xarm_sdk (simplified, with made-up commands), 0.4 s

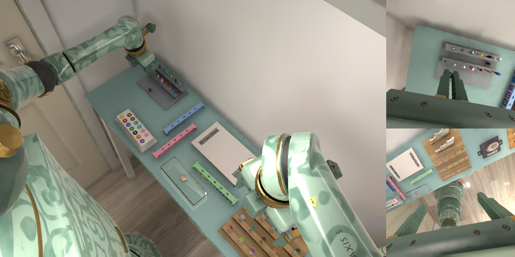R 397 -107 368, 0 0 -100, 0 -100 0, 110. L 434 537 75, 20 4 -98, 25 -97 1, 7. Base. Camera 211 -181 932, 25 43 -87, 88 -48 1
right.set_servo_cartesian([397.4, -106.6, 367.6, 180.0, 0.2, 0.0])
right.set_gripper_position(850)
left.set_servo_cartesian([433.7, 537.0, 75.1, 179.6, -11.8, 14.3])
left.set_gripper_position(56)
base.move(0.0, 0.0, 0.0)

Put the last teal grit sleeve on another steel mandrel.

right.set_servo_cartesian([397.6, -106.7, 367.5, 180.0, 0.2, 0.0])
left.set_servo_cartesian([454.9, 535.9, 76.5, 179.7, -11.9, 14.3])
left.set_gripper_position(36)
base.move(-0.1, 0.0, 0.0)
